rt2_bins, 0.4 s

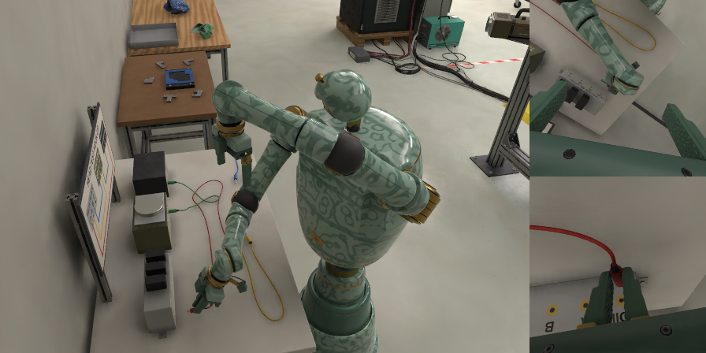R 563 -65 58, 46 -20 -86, 36 93 -2, 13. L 406 -71 497, 0 0 -100, 0 100 0, 110. Base. Camera 886 718 1180, -47 -64 -61, -80 59 0

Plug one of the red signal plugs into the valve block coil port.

0 135 131 127 128 127 119 254 128 128 128 128 128 128 0 128 128 128
